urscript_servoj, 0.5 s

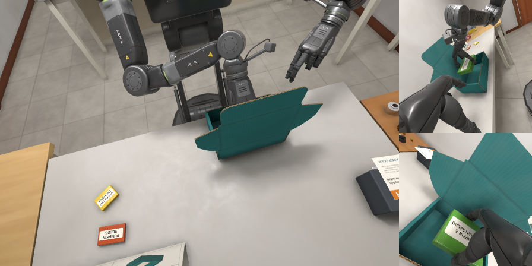R joints 48 0 -66 99 10 -102 66, 430 90 912, 0 0 -100, 100 4 0, 88, tips 15 -4 125, 24 99 126, 6 98 125, -10 43 56, -22 42 50. L joints 4 104 -33 126 134 -19 -64, 322 301 947, 11 -15 -98, -57 80 -19, 96, tips 15 13 123, 23 -102 126, 6 -106 126, -10 -40 66, -21 -39 60. Torso joints 334. Base. Camera 763 -57 1467, -49 -1 -87, 19 97 -12
servoj([0.8414, 0.0087, -1.1488, 1.7320, 0.1818, -1.7723, 1.1502]) # right
rq_move(22) # right
set_thumb([0.015, -0.004, 0.125]) # right
set_index([0.024, 0.099, 0.126]) # right
set_middle([0.006, 0.098, 0.125]) # right
set_ring([-0.010, 0.043, 0.056]) # right
set_little([-0.022, 0.042, 0.050]) # right
servoj([0.0696, 1.8065, -0.5723, 2.2026, 2.3444, -0.3377, -1.1117]) # left
rq_move(0) # left
set_thumb([0.015, 0.013, 0.123]) # left
set_index([0.023, -0.102, 0.126]) # left
set_middle([0.006, -0.106, 0.126]) # left
set_ring([-0.010, -0.040, 0.066]) # left
set_little([-0.021, -0.039, 0.060]) # left
set_torso([0.334])
set_base([0.000, 0.000, 0.0000])

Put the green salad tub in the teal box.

servoj([0.7531, 0.0347, -1.2236, 1.6288, 0.1057, -1.6008, 1.1978]) # right
rq_move(62) # right
set_thumb([0.015, 0.007, 0.126]) # right
set_index([0.024, 0.095, 0.126]) # right
set_middle([0.006, 0.090, 0.125]) # right
set_ring([-0.010, 0.044, 0.055]) # right
set_little([-0.021, 0.041, 0.051]) # right
servoj([0.0731, 1.8068, -0.5753, 2.2028, 2.3472, -0.3386, -1.1140]) # left
set_index([0.024, -0.106, 0.124]) # left
set_middle([0.006, -0.106, 0.125]) # left
set_little([-0.021, -0.038, 0.061]) # left
